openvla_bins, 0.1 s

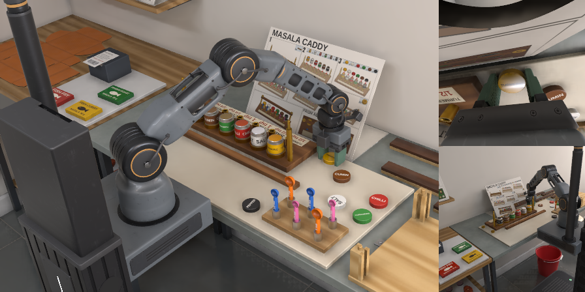R 320 30 1856, 10 83 55, 70 33 -63, 47. Base. Camera 1096, -9 -83 -55

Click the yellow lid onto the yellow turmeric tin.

128 123 125 128 128 128 100 128 128 128
